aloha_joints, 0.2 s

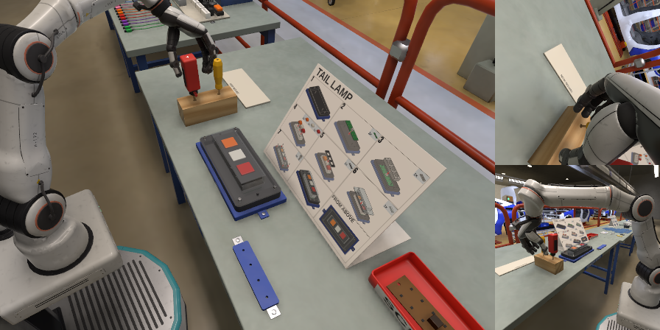R joints -34 21 71 -61 92 5, 626 239 988, -16 -38 -91, 99 -5 -15, 75, tips 21 18 177, 30 114 178, 6 116 178, -18 113 173, -39 115 155. Torso joints 322. Base. Camera 230 -675 1533, 39 58 -72, 83 -56 0
[-0.595, 0.366, 1.233, -1.062, 1.610, 0.086, 0.55, 0.021, 0.018, 0.177, 0.030, 0.114, 0.178, 0.006, 0.116, 0.178, -0.018, 0.113, 0.173, -0.039, 0.115, 0.155, 0.322, 0.000, 0.000, 0.000]

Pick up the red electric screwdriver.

[-0.584, 0.226, 1.351, -0.973, 1.513, 0.211, 0.49, 0.022, 0.022, 0.177, 0.030, 0.109, 0.178, 0.006, 0.111, 0.178, -0.018, 0.108, 0.173, -0.039, 0.111, 0.155, 0.322, 0.000, 0.000, 0.000]
